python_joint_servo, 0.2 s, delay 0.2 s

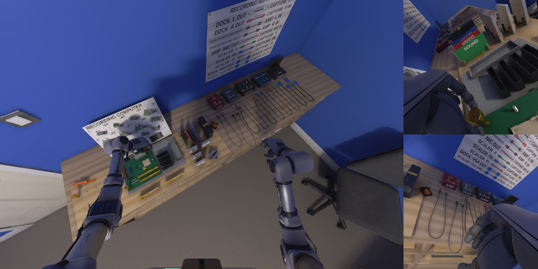R joints -7 19 124 14 -78 9, 433 -331 247, 0 0 -100, 100 2 0, 32, tips 15 23 124, 23 70 125, 5 70 126, -13 70 122, -33 70 109. L joints 16 22 68 54 -69 -69, 495 363 72, -1 1 -100, -60 80 2, 14, tips 15 -27 124, 22 -67 126, 5 -45 62, -12 -42 56, -28 -40 51. Torso joints 776. Base. Head 0 66. Camera 220 0 926, 41 0 -91, 0 -100 0
right.servo_j([-0.122, 0.324, 2.161, 0.245, -1.368, 0.166])
right.gripper.move(0.032)
right.move_thumb(0.015, 0.023, 0.124)
right.move_index(0.023, 0.070, 0.125)
right.move_middle(0.005, 0.070, 0.126)
right.move_ring(-0.013, 0.070, 0.122)
right.move_little(-0.033, 0.070, 0.109)
left.servo_j([0.273, 0.375, 1.185, 0.947, -1.211, -1.197])
left.gripper.move(0.014)
left.move_thumb(0.015, -0.027, 0.124)
left.move_index(0.022, -0.067, 0.126)
left.move_middle(0.005, -0.045, 0.062)
left.move_ring(-0.012, -0.042, 0.056)
left.move_little(-0.028, -0.040, 0.051)
torso.move(0.776)
base.move(0.000, 0.000, 0.000)
head.move(0.002, 1.148)

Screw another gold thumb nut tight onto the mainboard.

right.servo_j([-0.122, 0.321, 2.160, 0.242, -1.367, 0.164])
right.move_middle(0.005, 0.071, 0.125)
left.servo_j([0.045, 0.224, 1.437, 0.243, -0.844, -0.035])
left.gripper.move(0.016)
left.move_thumb(0.015, -0.026, 0.124)
left.move_index(0.022, -0.068, 0.125)
left.move_middle(0.005, -0.044, 0.064)
left.move_ring(-0.012, -0.042, 0.058)
left.move_little(-0.028, -0.039, 0.053)
